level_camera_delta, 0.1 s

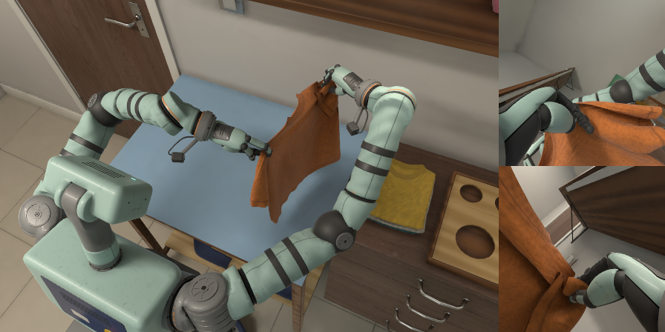R 117 722 696, -37 76 53, -43 -65 63, 0, tips 11 29 105, 18 41 105, 3 44 107. L -53 719 494, 56 83 -3, -76 52 39, 0, tips 10 -63 89, 16 -28 98, 3 -63 106. Base. Camera 1125, -8 83 55, 100 10 0

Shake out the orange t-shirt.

R517503500501504500499t507540476i495474483m501483490 L533501487494498498500t508493493i499506496m500506499 B500500500
